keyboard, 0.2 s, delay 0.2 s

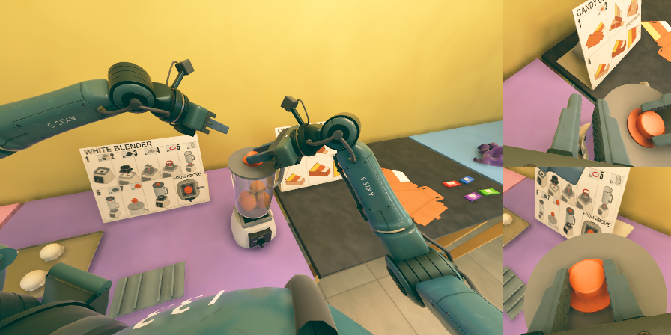R 9 260 361, -76 53 37, 43 -1 90, 32. L -81 208 414, 57 62 55, 71 -3 -70, 13. Base. Head 15 40. Camera 609, 0 64 77, 100 0 0

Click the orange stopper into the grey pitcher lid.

R> z14
